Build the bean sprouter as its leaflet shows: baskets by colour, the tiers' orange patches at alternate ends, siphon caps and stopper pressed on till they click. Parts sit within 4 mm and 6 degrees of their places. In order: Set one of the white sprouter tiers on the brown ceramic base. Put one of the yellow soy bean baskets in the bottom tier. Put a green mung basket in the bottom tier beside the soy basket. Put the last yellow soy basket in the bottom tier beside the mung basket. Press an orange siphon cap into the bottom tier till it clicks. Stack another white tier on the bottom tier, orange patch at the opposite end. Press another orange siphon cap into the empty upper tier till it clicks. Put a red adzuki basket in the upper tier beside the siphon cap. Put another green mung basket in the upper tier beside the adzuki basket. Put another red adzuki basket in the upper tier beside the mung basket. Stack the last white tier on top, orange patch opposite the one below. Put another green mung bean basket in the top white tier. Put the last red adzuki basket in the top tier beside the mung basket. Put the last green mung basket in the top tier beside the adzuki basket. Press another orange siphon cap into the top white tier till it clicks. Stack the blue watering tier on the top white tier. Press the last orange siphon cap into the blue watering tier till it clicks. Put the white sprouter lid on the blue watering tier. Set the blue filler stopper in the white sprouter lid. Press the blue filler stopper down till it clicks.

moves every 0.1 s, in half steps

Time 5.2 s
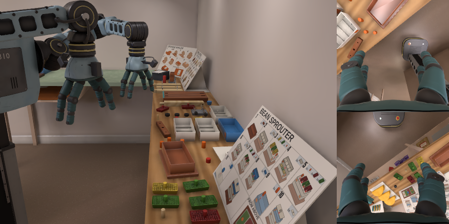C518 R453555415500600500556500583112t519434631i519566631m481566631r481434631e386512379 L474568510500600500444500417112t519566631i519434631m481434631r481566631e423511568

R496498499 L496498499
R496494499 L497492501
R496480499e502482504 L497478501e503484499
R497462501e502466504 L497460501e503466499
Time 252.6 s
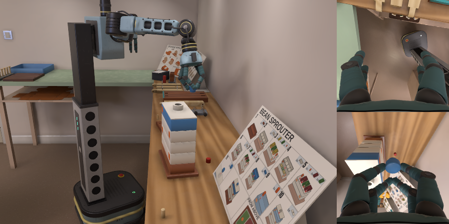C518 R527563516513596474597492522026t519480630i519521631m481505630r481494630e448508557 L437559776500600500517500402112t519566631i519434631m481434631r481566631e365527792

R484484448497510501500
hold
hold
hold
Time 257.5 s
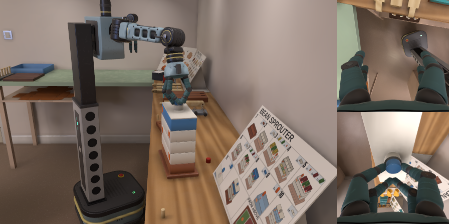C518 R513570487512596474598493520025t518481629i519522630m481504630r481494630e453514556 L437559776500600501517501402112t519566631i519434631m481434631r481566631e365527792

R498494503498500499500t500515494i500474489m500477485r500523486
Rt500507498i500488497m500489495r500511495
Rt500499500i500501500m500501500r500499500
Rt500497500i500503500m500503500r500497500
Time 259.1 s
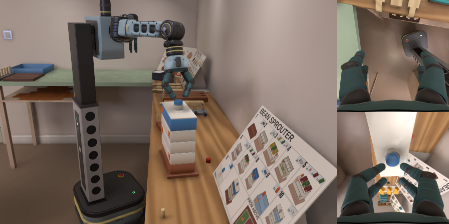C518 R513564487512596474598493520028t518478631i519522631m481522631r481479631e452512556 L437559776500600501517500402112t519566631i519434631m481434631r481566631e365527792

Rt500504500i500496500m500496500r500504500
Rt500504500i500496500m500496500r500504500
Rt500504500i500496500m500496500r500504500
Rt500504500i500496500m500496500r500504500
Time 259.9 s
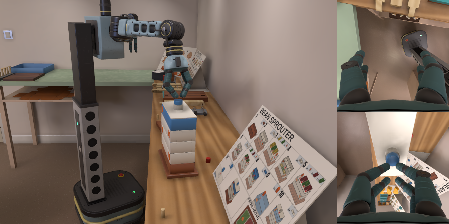C518 R513564487512596474598493520010t518488631i519514631m481513631r481487631e452512556 L437559776500600500517500402112t519566631i519434631m481434631r481566631e365527792

Rt501504500m500502500r500504500
Rt500504500r500504500
Rt500504500r500499500
Rt500504500
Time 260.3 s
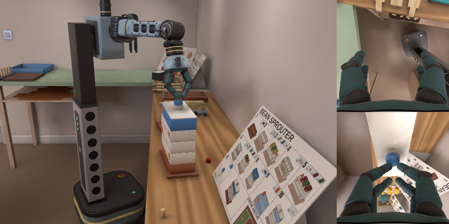C518 R513564487512596474598493520008t519492631i519516631m481514631r481491631e452512556 L437559776500600501517500402112t519566631i519434631m481434631r481566631e365527792

Rt500501500i500499500m500499500r500501500
Rt500503498i500492497m500492497r500509497
Rt500502500i500496500m500496500r500504500
Ri500496501m500497501r500503501
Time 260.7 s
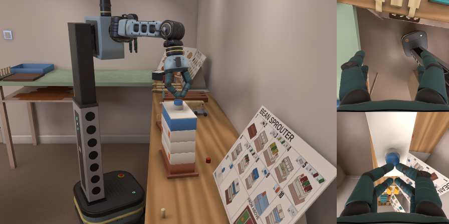C518 R513564487512596474598493520002t519495630i519513630m481511630r481494630e452512556 L437559776500600500517500402112t519566631i519434631m481434631r481566631e365527792

Rm500499502r500501502
Rt500500501i500497501m500497501
Ri500495500m500495500
Ri500494500m500494500
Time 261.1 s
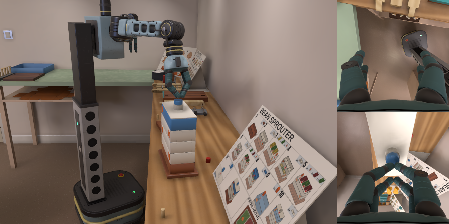C518 R513564487512596474598493520000t519496631i519510631m481509632r481495632e452512556 L437559776500600500517500402112t519566631i519434631m481434631r481566631e365527792

Ri500494500
Rt500506497i500491496m500491496r500510495
Rt500503499i500496498m500496498r500505498
hold
Rt500503499i500496498m500495498r500506498
hold
R499502502r500505498
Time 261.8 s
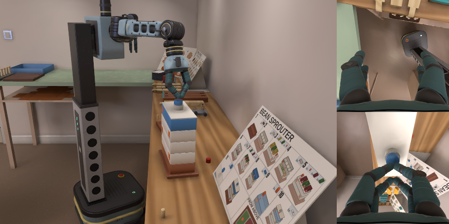C518 R513564487512596474598493520000t519496631i519508632m481507632r481495632e452512556 L437559776500600500517500402112t519566631i519434631m481434631r481566631e365527792

R499506502i500496498m500496498
R500510500
R498512499
R498512499
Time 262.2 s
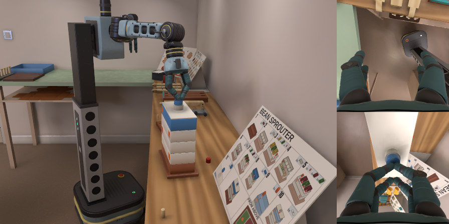C518 R512566487512596474598493520000t519497631i519509632m481508632r481495632e453513556 L437559776500600500517500402112t519566631i519434631m481434631r481566631e365527792

R500514500t500506497i500488495m500488494r500512494
R500516500t500513493i500477488m500478487r500522487
R501520498t500517490i500471482m500471482r500528481
R502524497
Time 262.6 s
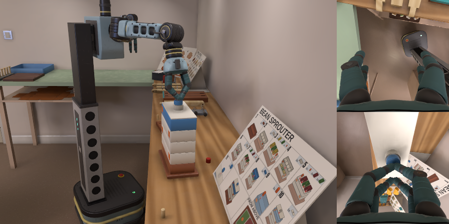C518 R512566487513596474598492520000t518498630i519508631m481506631r481496631e453513556 L436560777500600500517500402112t519566631i519434631m481434631r481566631e365527792

R502528497
R502530497
R502504497
Ri500472484
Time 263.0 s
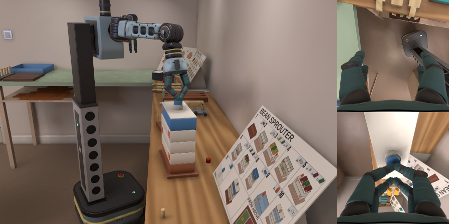C518 R512566488513596474598492519000t518499629i519508630m481506631r481496631e453513556 L436560777500600500517500402112t519566631i519434631m481434631r481566631e365527792

R505504493499500502500
hold
R499504497
hold
R499494497
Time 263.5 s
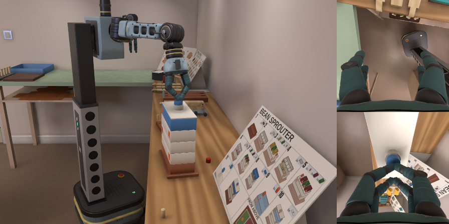C518 R512566487513596474598492520000t518498629i519508630m481506631r481496631e453513556 L437559777500600500517500402112t519566631i519434631m481434631r481566631e365527792

R500472500
R489450505
R464436517i500472483
R432442529t501513492i500475485m500475485r500524484
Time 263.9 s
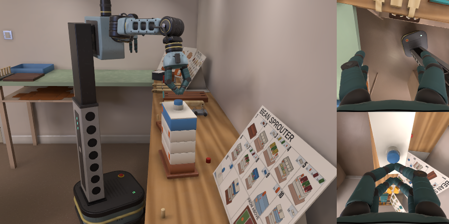C518 R511560488512596474598493519000t518498629i519508631m481506631r481496631e450510556 L437559776500600501517501402112t519566631i519434631m481434631r481566631e365527792

R401460542t500499498i500490494m500491494r500508494
R392480545500500500500t500481501i500511499m500513499r500486499
R405492539t500477502i500520501m500522500r500476500
R434498530t500478502
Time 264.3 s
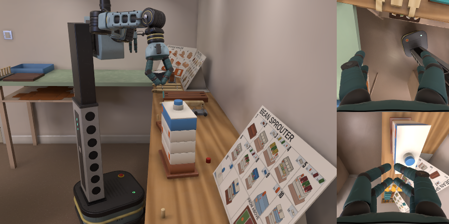C518 R494554494512595472598493519013t518484630i519514630m481514630r481487630e429507559 L436559776500600501517501402112t519566631i519434631m481434631r481566631e365527792

hold
R487502508t500495500
Ri500503500
hold
